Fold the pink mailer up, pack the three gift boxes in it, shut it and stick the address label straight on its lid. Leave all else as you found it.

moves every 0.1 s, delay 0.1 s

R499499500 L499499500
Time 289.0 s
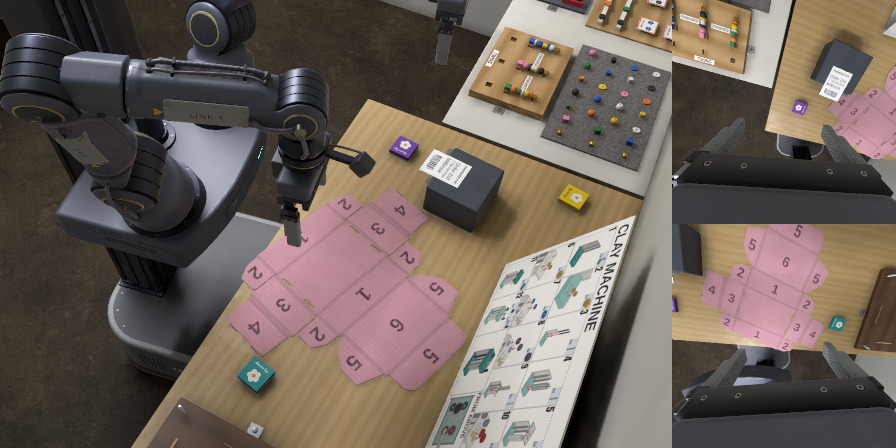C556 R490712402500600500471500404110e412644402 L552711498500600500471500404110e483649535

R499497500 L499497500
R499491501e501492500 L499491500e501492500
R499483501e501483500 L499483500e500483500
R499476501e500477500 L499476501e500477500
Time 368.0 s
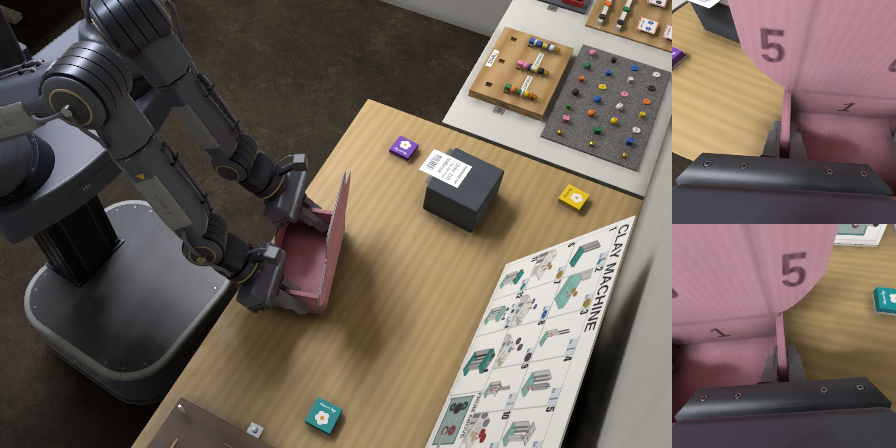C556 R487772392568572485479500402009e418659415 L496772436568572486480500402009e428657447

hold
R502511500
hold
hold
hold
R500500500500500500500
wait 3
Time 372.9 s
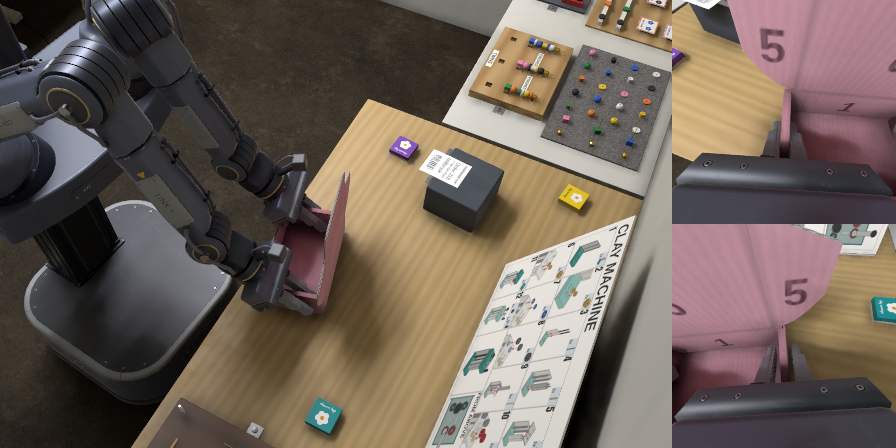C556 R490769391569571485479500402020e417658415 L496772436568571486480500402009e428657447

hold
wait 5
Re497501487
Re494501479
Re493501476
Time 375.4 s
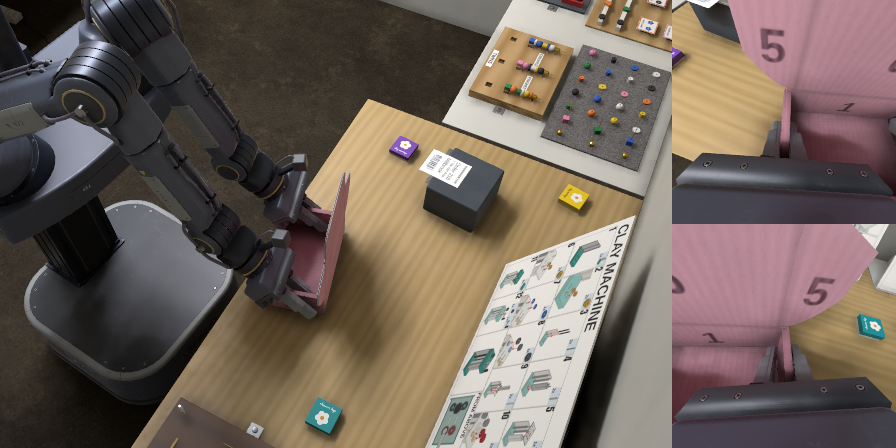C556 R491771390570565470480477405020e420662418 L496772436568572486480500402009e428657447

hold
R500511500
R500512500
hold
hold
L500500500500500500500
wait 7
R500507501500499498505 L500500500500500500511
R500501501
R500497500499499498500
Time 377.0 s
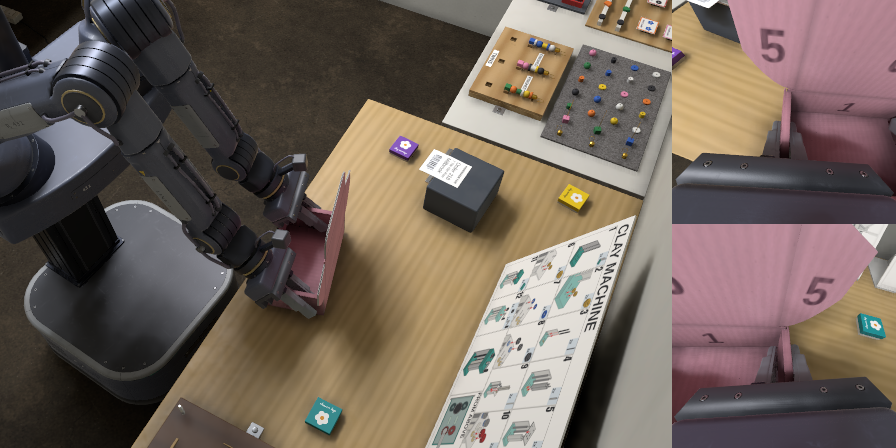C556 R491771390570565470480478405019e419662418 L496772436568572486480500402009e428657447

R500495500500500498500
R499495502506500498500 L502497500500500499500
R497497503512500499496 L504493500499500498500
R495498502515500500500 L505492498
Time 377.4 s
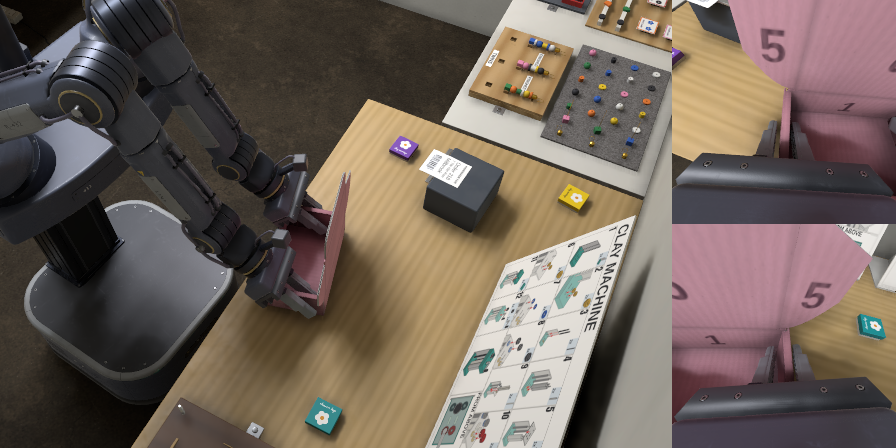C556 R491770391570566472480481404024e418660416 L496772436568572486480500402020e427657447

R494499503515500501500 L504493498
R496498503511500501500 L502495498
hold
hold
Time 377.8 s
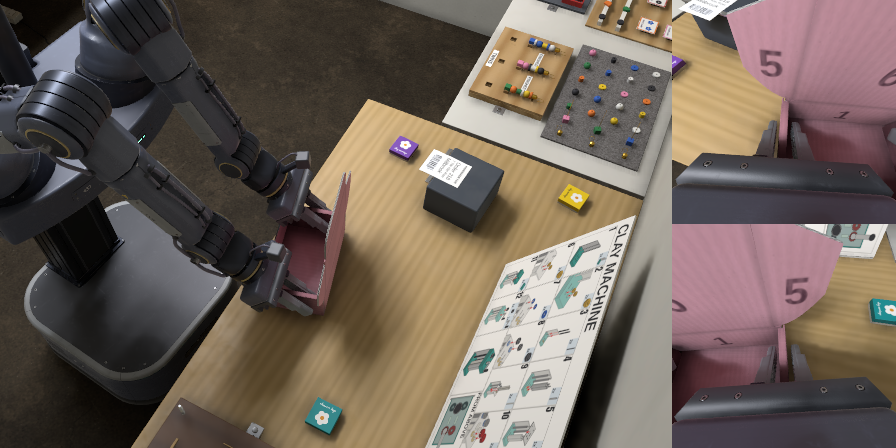C556 R490769391569571486480500402020e412658400 L498769435569571485480500402020e427655448

hold
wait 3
L500500501
L500501502
hold
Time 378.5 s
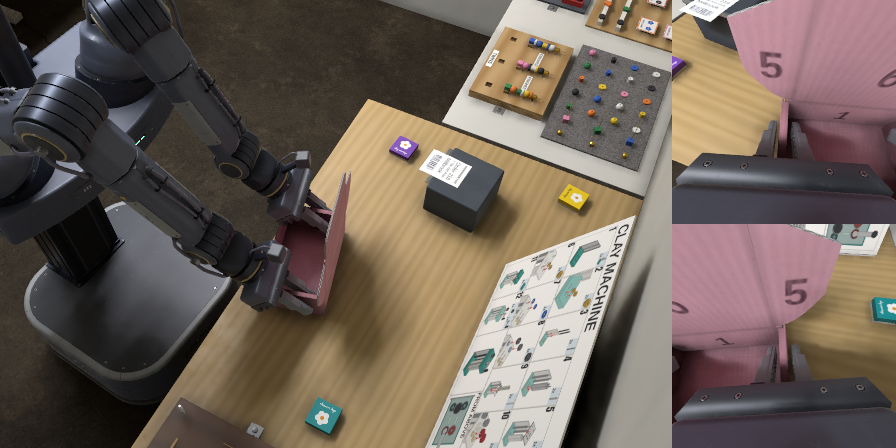C556 R490769391569571486480500402020e412658400 L498769435569571485480500402020e427655448

hold
hold
R498500501
R496500501500500499480 L500499500500500500510
hold
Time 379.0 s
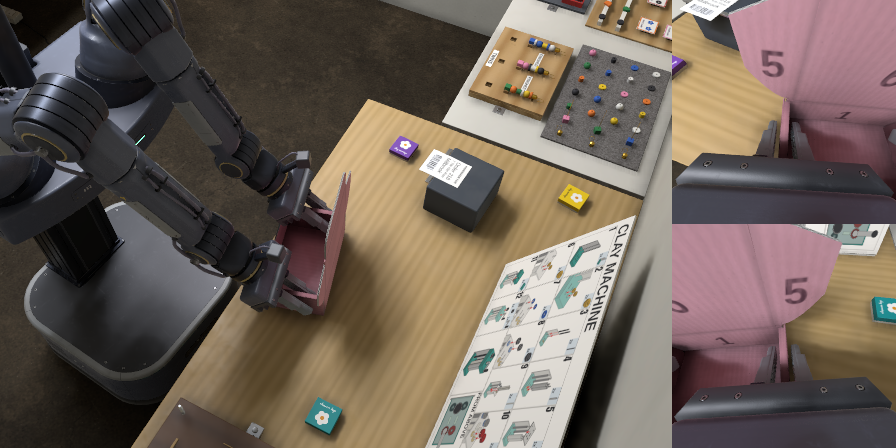C556 R489770391569571486480500402020e412658400 L498769435569571485480500402020e427655448

hold
hold
hold
hold
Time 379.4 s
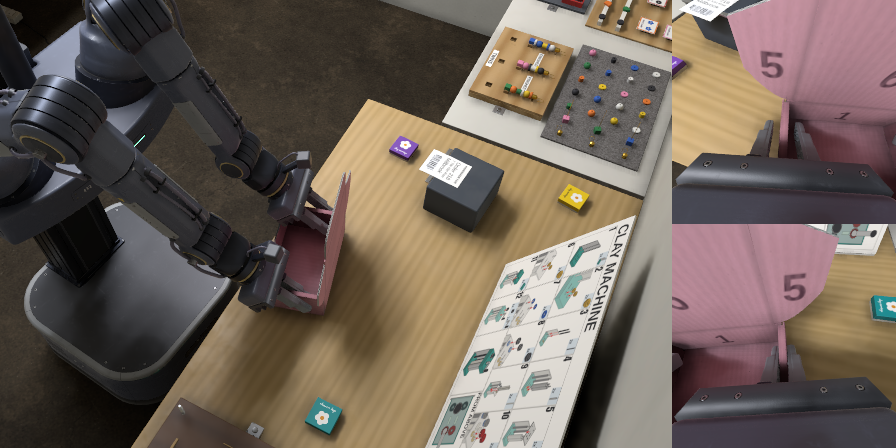C556 R489770391570570486480501402009e412658400 L498769435569571485480500402030e427655448

L498497501
L493483503
L487468505500501500500
L483458508502503504500
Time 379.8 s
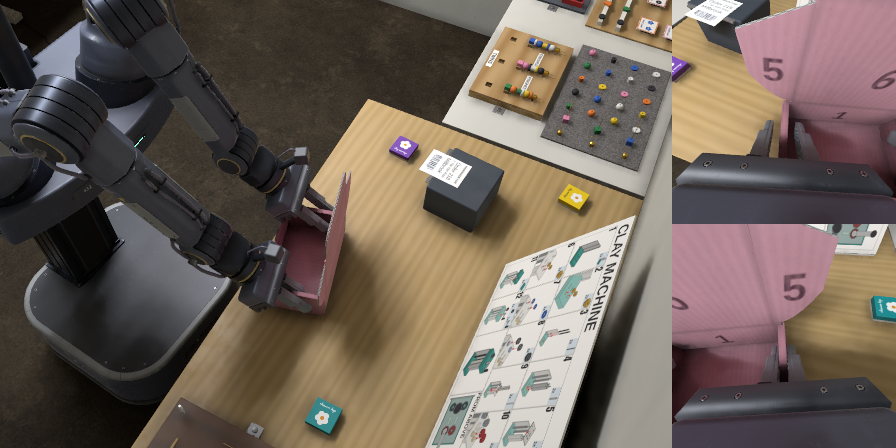C556 R489770391570570486480500402009e412658400 L496763436569571485479500402030e423650450

L483458512504506508534
L488466522506509511500
L492479534507511513500
L490492541507512515500
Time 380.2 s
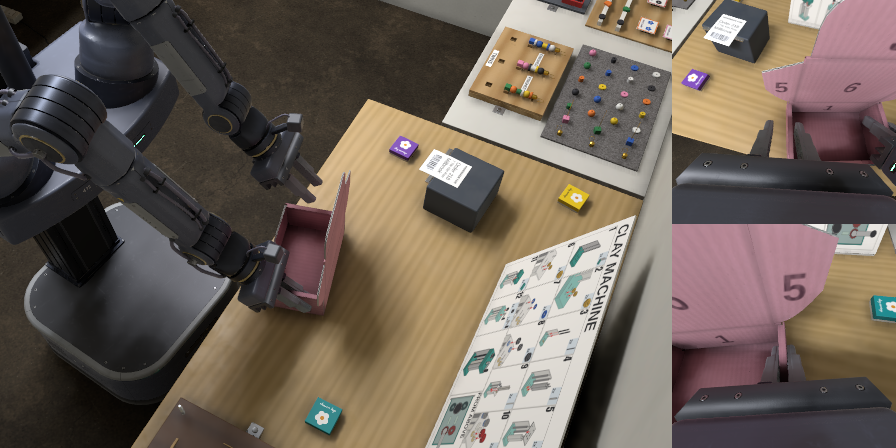C556 R489770391570570486480500402009e412658400 L490749444556581483468503405030e421633466

R499497501 L484501541507511515500
R496487499500501500500 L478507539507512515500
R491478495500502500500 L475509536507512515500
R480478489500506500500 L473510536507511515500
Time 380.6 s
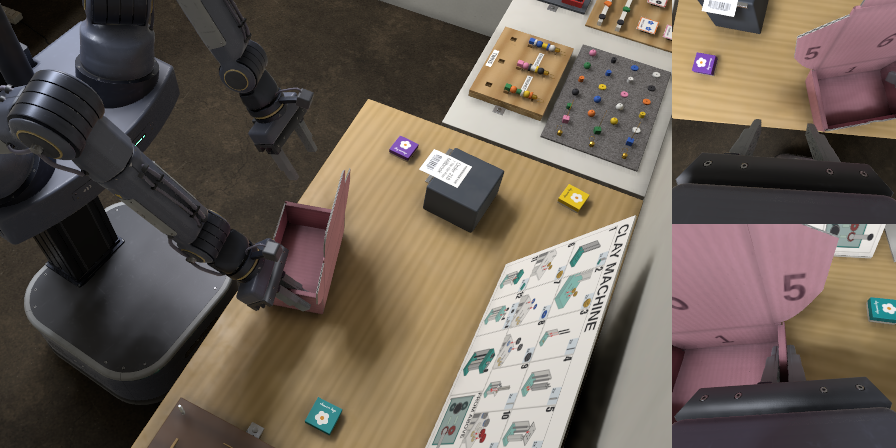C556 R488766391570570485479500402009e411657400 L484751458538591483453503412064e429627480

R469485483500510500500 L473510536508511514500
R464493481500512500500 L474510534506510512500
R462496478500513500500 L475509533505508510500
R462498478500513500500 L484505521503504506500
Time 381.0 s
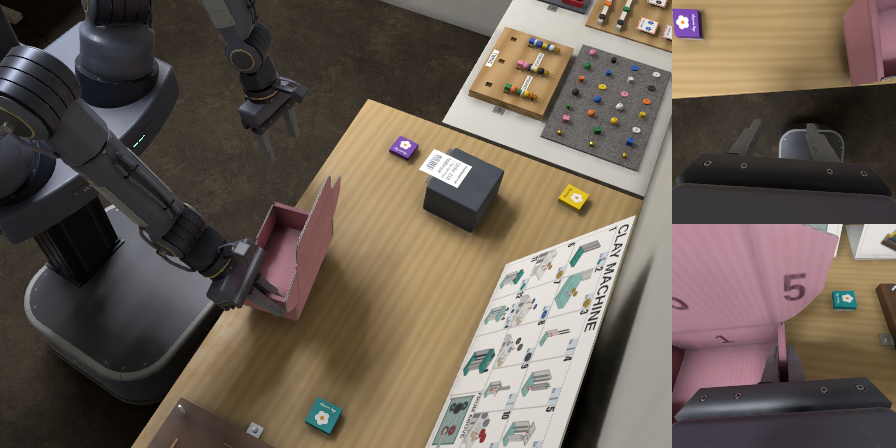C556 R474761383566570474464500407009e405647401 L472756474516598488439500420064e436625493

R461498478500513500500 L493502509
R463498479500512500500 L498500501
R468498482500511500500
R480498490500507500500
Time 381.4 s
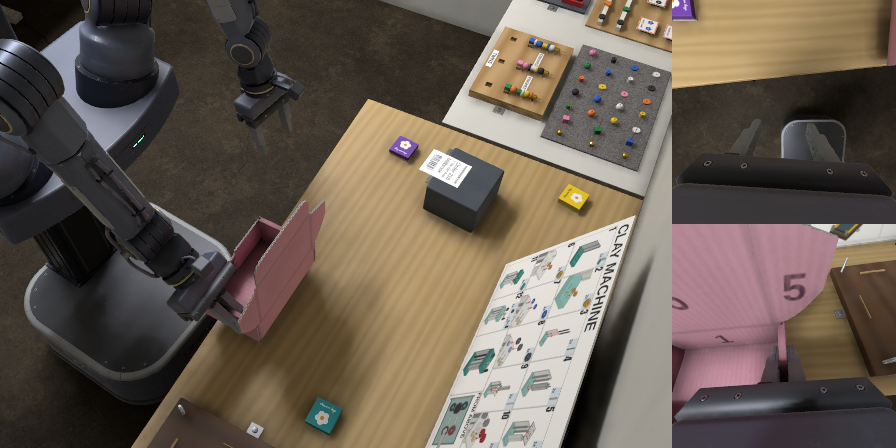C556 R460761374561570464448500414009e401644399 L470756476514598489438500421064e436625494

R492499497
hold
hold
B503502501
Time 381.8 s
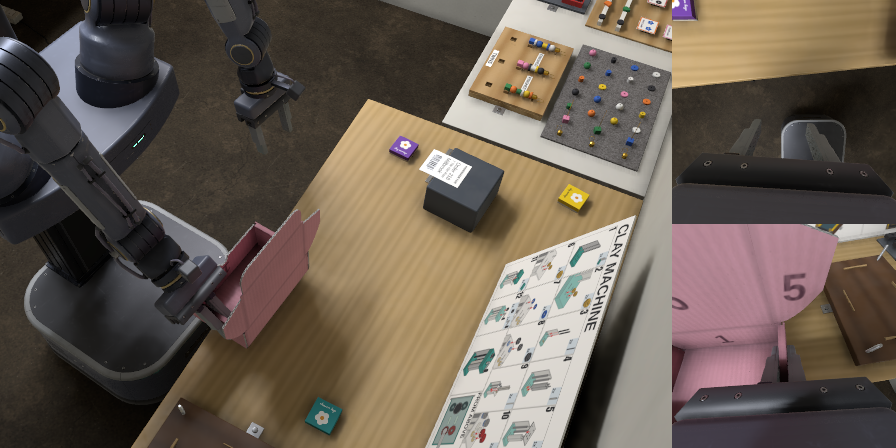C556 R458760373560571462446500416009e401644399 L470756476514598489438500421064e436625494

B510506503
B521513505
B533520508
B543526511
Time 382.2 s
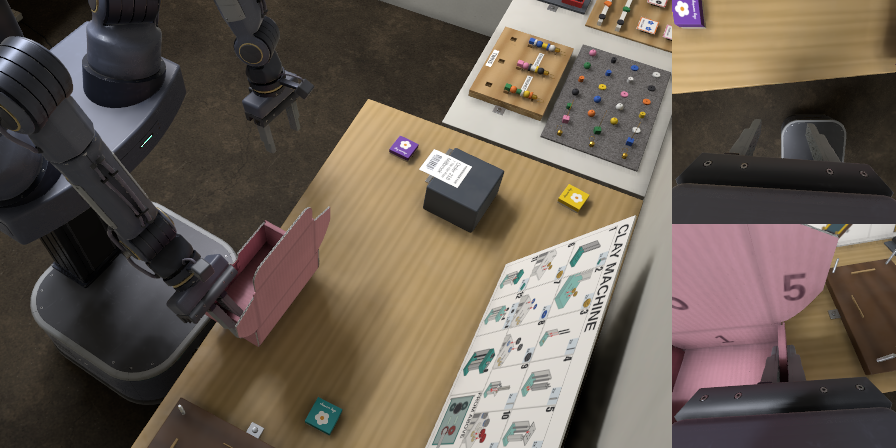C556 R468760374561570463447500415009e411644400 L479756477514598490439500420064e445625494

B550530513
B555533514
B557535514
B557535515
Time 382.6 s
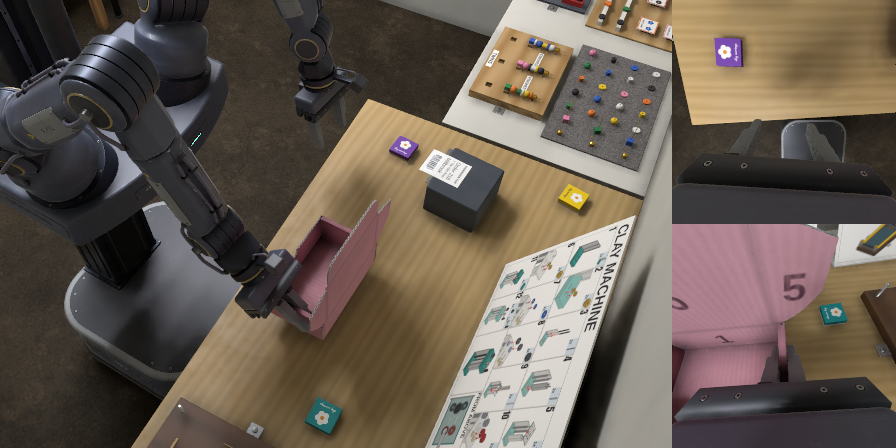C556 R494761377562571465450500413009e432644401 L501756481514598490442500418064e463625496

B554533514
B547528512
B540524510
B530518508
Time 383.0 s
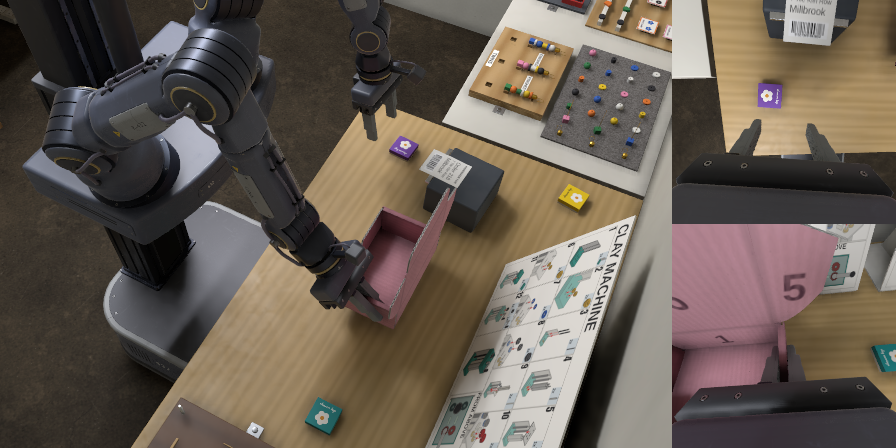C556 R525761383563571467454500411009e466644404 L529756486514599491446500416064e493625501

B519512505
B508505502
hold
hold
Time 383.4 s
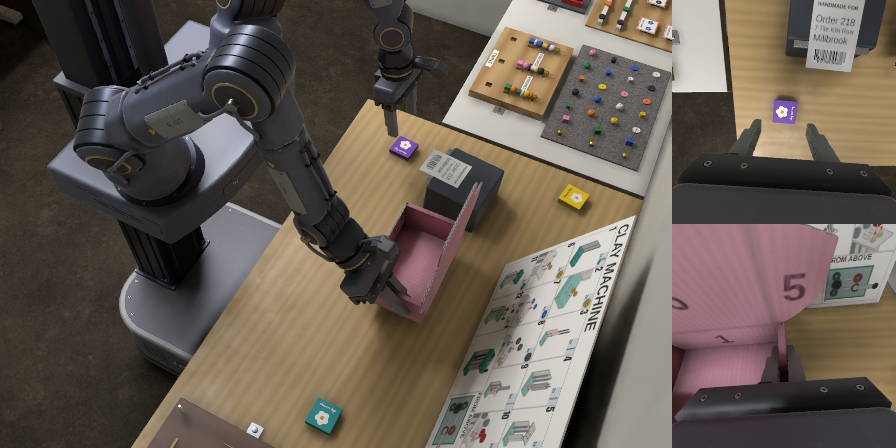C556 R532760384563571468455500411009e472644405 L534756488515598491446500416064e498625502

hold
hold
hold
hold
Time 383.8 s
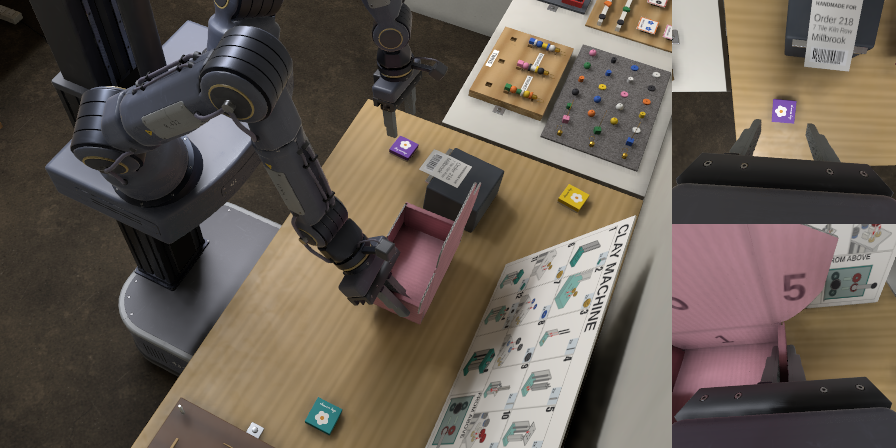C556 R532761384563571468455500411009e472644405 L534756488515598491446500416064e498625502

hold
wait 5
R490503504 L501510499
R481508507 L502521498
R480512508 L503527498
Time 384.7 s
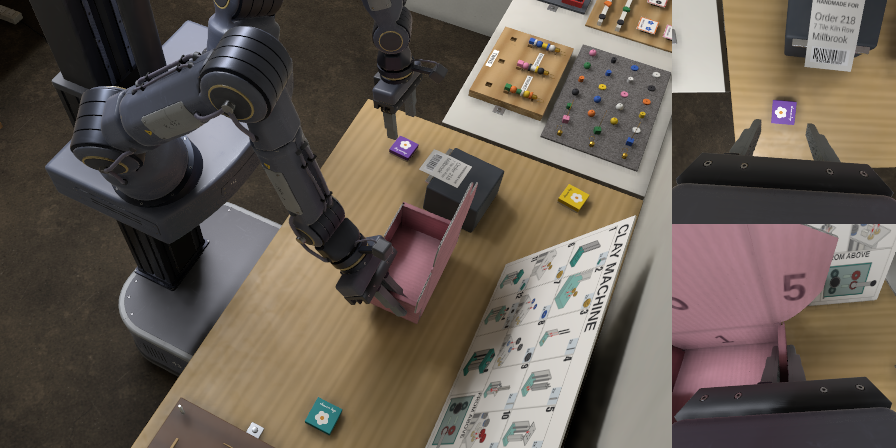C556 R529761385563571468455500411009e473644404 L534759487515598491446500416064e500626502

R483514507500501500500 L504527498
R489515505 L503525498
R495514502500500500521 L502521499
R498508500 L501517499
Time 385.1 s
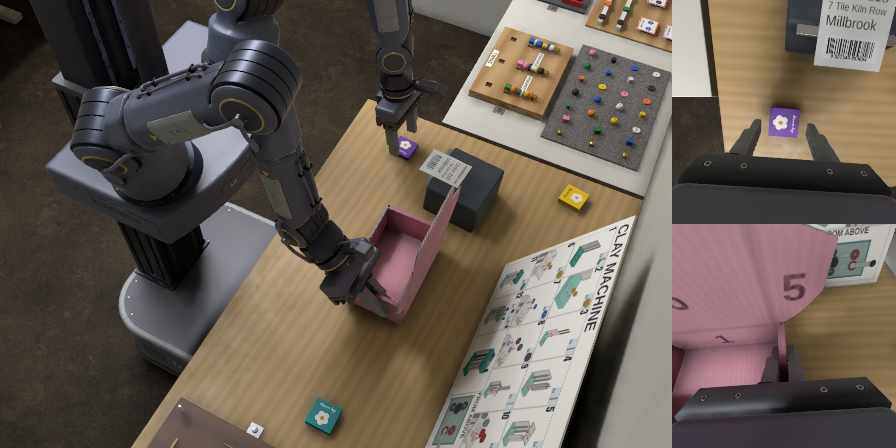C556 R524767387563571467454500411009e475648403 L536770486515599491446500416064e511635499

R499503500500500500500 L500514499
L499508499
hold
hold
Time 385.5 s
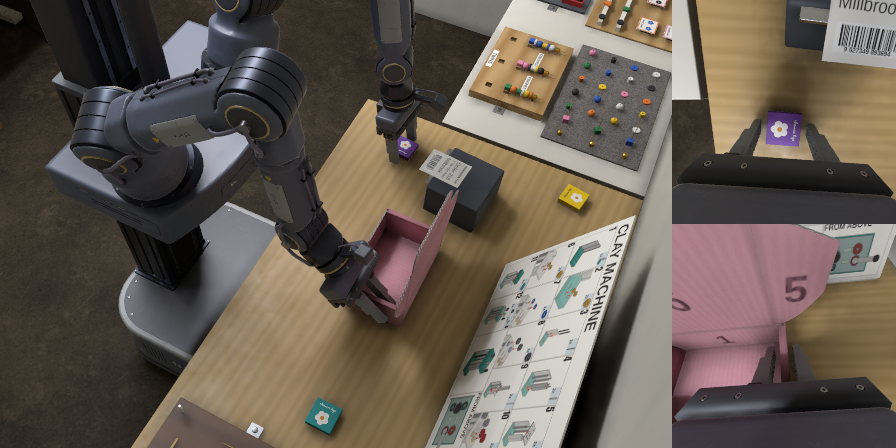C556 R524769387563571467454500411030e477650403 L536775486515598491446500416064e516640499

L500499501500500500478
hold
hold
L499499500
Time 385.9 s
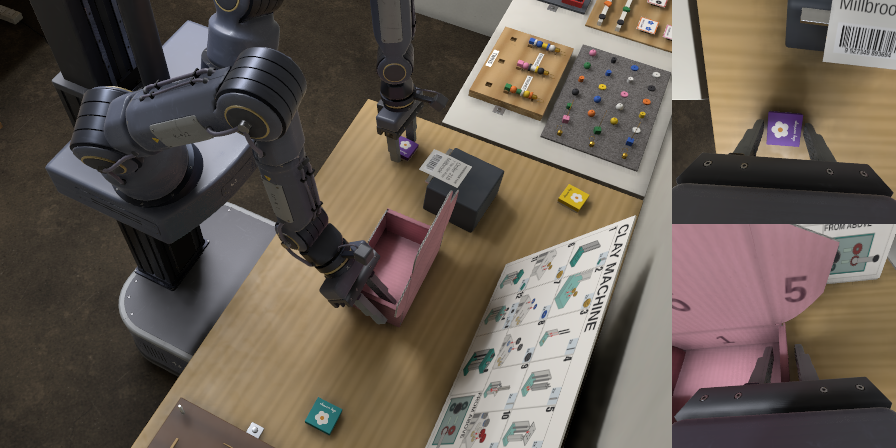C556 R524769387563571468454500411030e477650402 L536775486515599491446500416046e516640499

hold
hold
R498496501 L499497500
R493483503 L498484501
R487468505 L496468501
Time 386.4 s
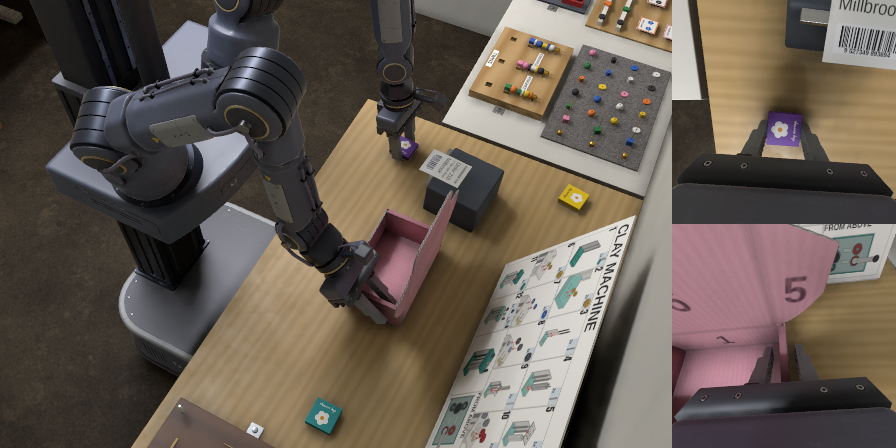C556 R523769387563571468454500411030e476650403 L536774486515599491446500416045e516639499

R481457505500500501500 L494456498
R477455501502500503534 L492452491
R474467485504500507500 L491460477500499500500
R472481468506500511500 L490471463
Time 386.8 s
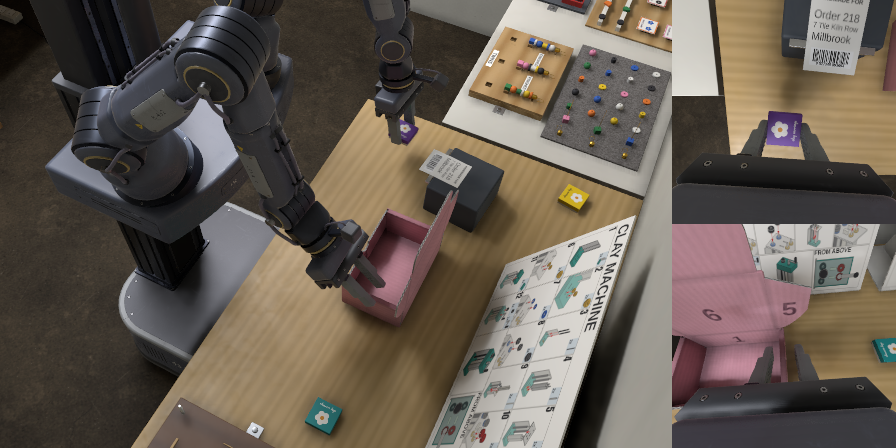C556 R516752388561573469454500411030e458631405 L534757484515598491446500416045e496625498

R473496457507500514500 L490485453500498500500
R475503454508500515500 L490494449500498500500
R476508453508500515500 L490499448500498500500
R477509455508500514500 L490500449500498500500
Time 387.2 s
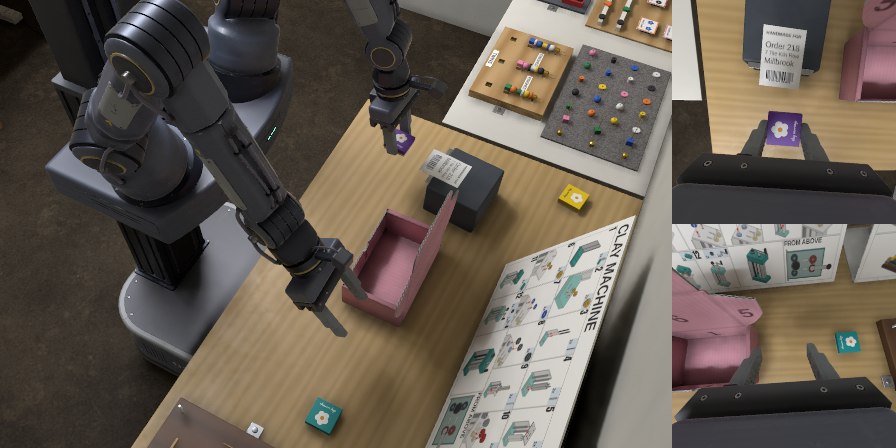C556 R505750371545586477454500411064e447629396 L531751465515598491449500414045e485626484

R477509455507500514500 L490500448500498500500
R477509455507501514500 L490500448500498500500e477516465
R478509457506501512500 L490500448499498500500e477517467
R481508464504500509500 L490500450499498500500
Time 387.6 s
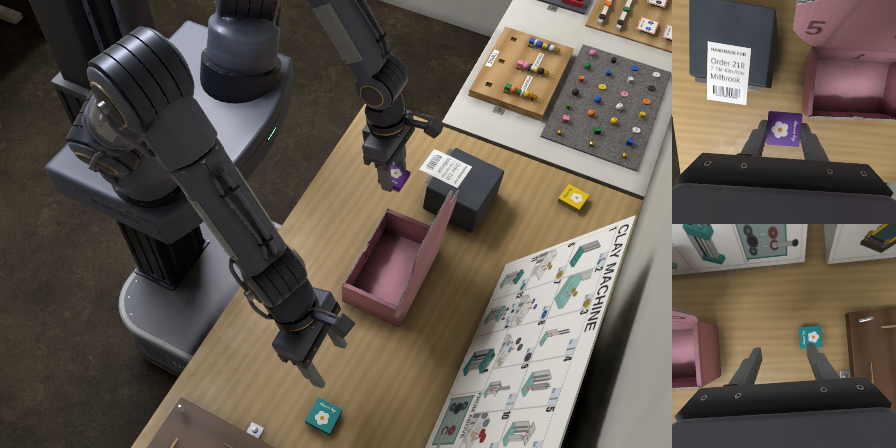C556 R496754351527595486454500411064e446634386 L527751443515599492451501413045e475632469

R488504478502500505500 L489501450
R495501492 L488503451500498500500
R499499501500500500500 L487506458
L487507467
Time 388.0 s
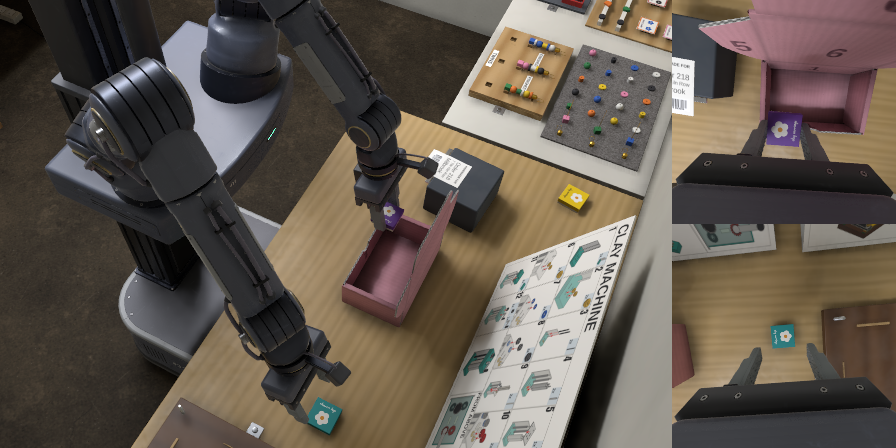C556 R492756343521597489454500411064e446636383 L523752422515599493454501411045e468640459

L491505480
L496502491
L499500498499500500500
hold
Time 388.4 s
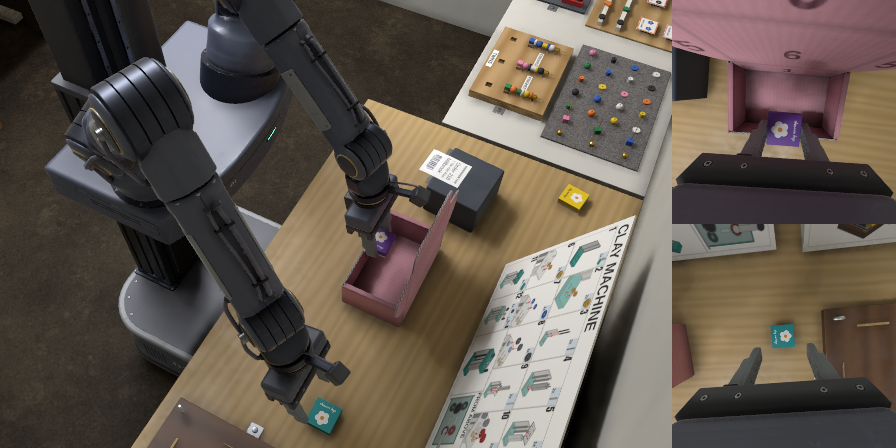C556 R492756343522597489454500411064e446636383 L520755414515599493454500411045e467643456

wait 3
L500499502
R501498502
L500499502
hold
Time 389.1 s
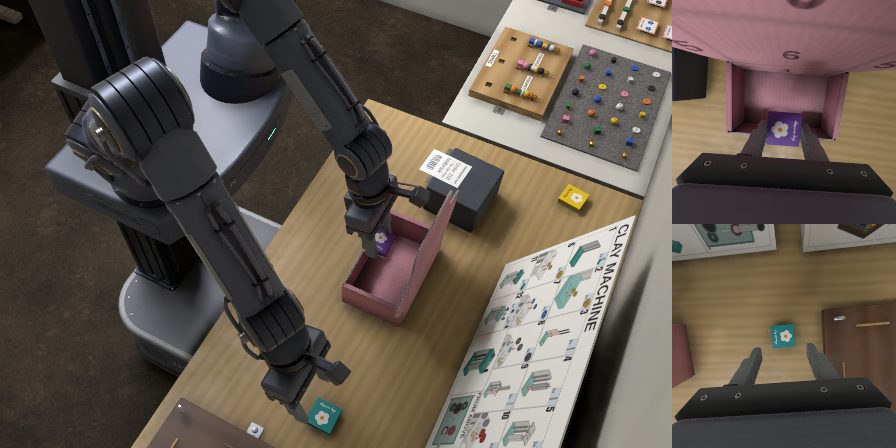C556 R493756344522597489454500411064e446636383 L520755414515599492454500411045e467643456

hold
hold
R502510500 L501511500
R504520499 L503523499
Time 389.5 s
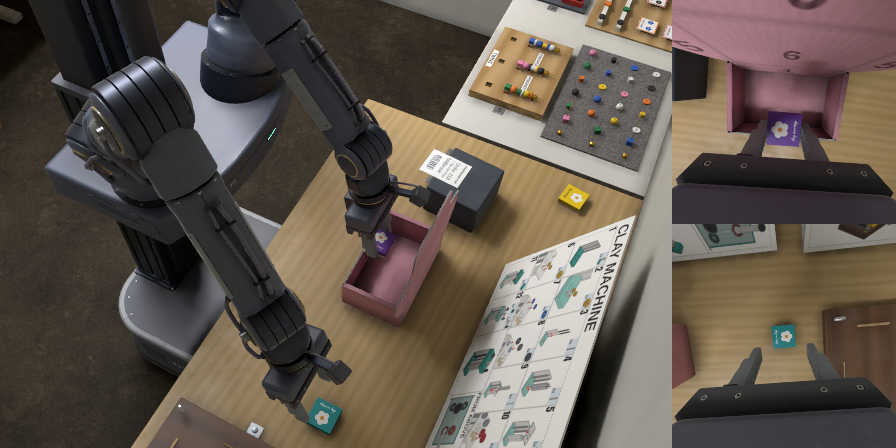C556 R493756343522597489454500411064e446636383 L520755414515598492454500411045e467643456

R505528499 L504531499
R505527499 L503529499
R505524500 L502525500
R504520499 L502521500
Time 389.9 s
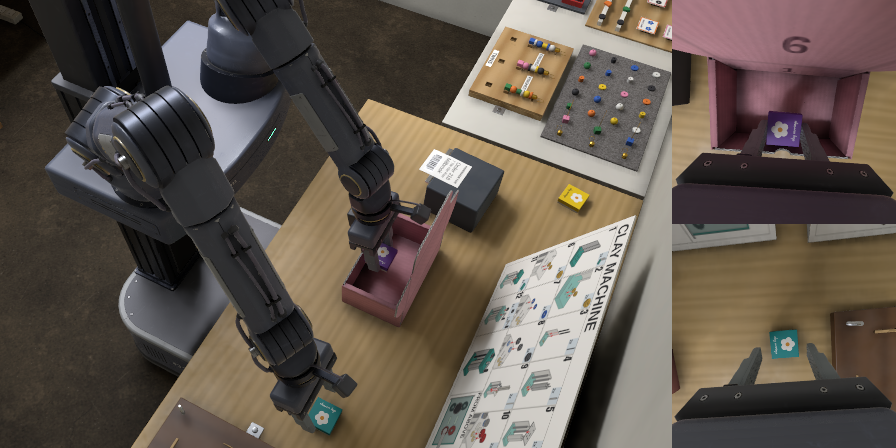C556 R495769343521597489454500411064e453645378 L522768413515599492454500411045e472651451

R503517500 L502517500
R501514500 L501513500
R501508501 L500507501
R500502501
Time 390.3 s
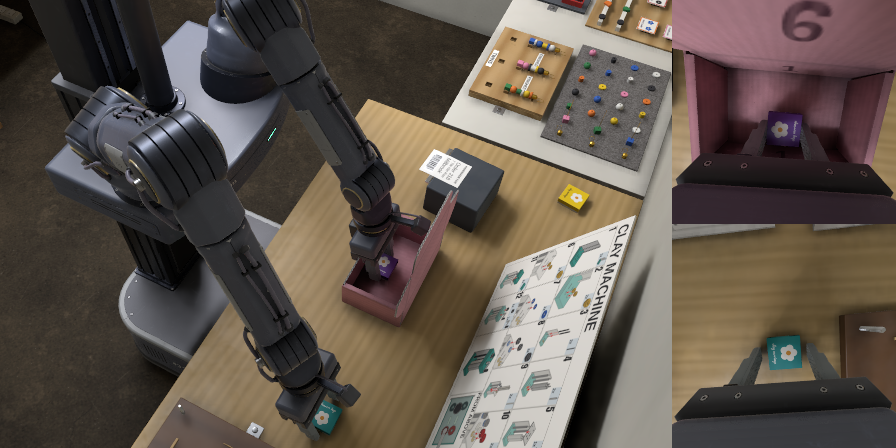C556 R496774342521597489454500411064e455649376 L522774413515599492454500411045e474655449

hold
R499498501500499500478 L500499501500500500509
hold
R499499501500500500500
R500499501
